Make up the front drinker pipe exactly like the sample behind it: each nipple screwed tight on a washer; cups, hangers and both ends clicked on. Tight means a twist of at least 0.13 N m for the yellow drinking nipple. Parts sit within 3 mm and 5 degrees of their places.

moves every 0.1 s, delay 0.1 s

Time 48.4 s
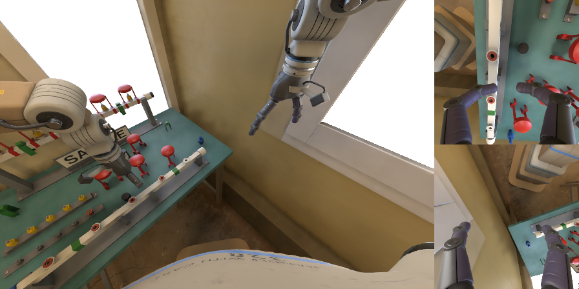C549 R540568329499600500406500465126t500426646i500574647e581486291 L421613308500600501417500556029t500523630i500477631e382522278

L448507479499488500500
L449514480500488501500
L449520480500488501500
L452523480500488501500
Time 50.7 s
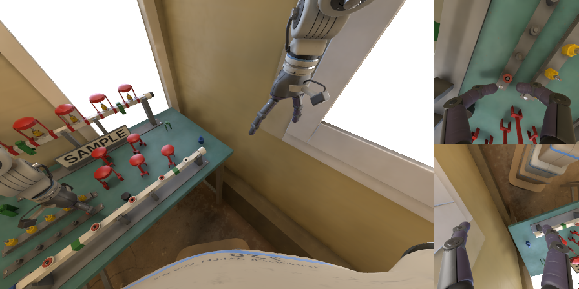C549 R540567329500600500406500465126t500426646i500574647e581486291 L380634294500600500403500526029t500523630i500477631e361536253

L501512499
L502515500
L502513500
L501509499
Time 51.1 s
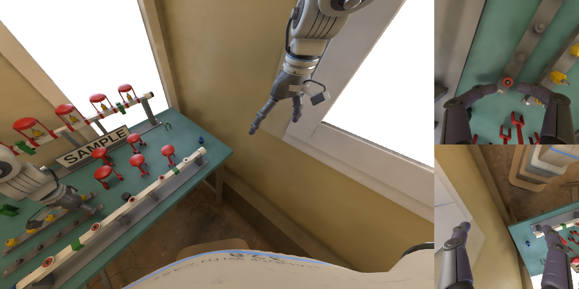C549 R540567329500600500406500465126t500426646i500574647e581486291 L381641294500600499403500526029t500523630i500477631e362539255

L501504500
hold
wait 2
Lt500496500i500505500
hold
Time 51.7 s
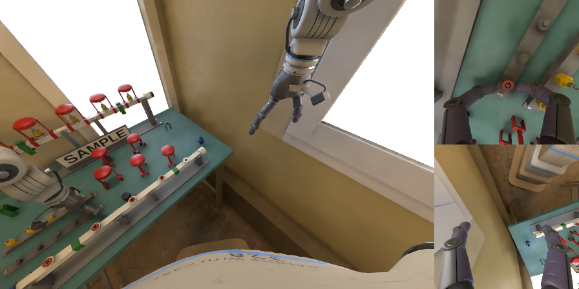C549 R540567329500600500406500465126t500426646i500574647e581486291 L380642294500600500403500526029t500523630i500477631e362540255

Lt500496500i500505500
Lt500497500i500505500
Lt500497500i500505500
Lt500497500i500505500
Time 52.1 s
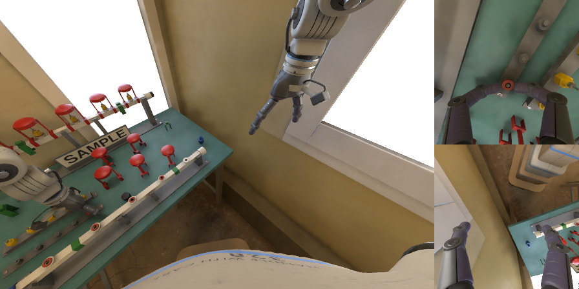C549 R540567329500600500406500465126t500426646i500574647e581486291 L380642294500600500403500526018t500518630i500484631e362540255

Lt500497500i500505500
Lt500501499i500501499
Lt500499498i500504497
L501497499t500498498i500505497
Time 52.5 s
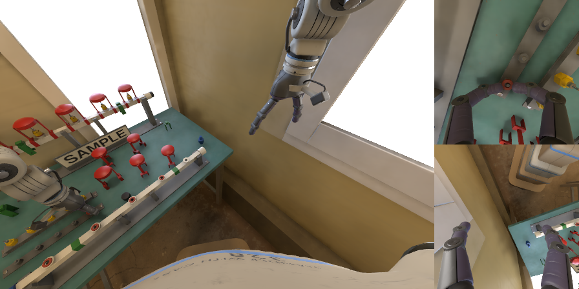C549 R540567329500600500406500465126t500426646i500574647e581486291 L380642294500600500403500526014t500517630i500486631e362539255

L501489499t500497499i500505498
L503481500t500496499
L510476503500501500500i500506498
L518476508500503500500t500495498i500507497
